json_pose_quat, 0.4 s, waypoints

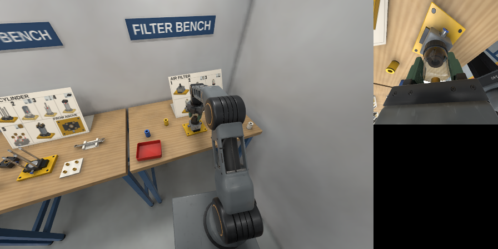R 602 7 117, 0 0 -100, -62 -78 0, 50. Camera 20 155 659, 69 -11 -72, -16 -99 0
{"arm": {"position": [0.602, 0.007, 0.117], "rotation": [0.001, -0.944, 0.330, 0.001], "gripper": 0.050}}

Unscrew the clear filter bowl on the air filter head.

{"arm": {"position": [0.602, 0.006, 0.117], "rotation": [0.001, -0.945, 0.326, 0.001], "gripper": 0.065}}
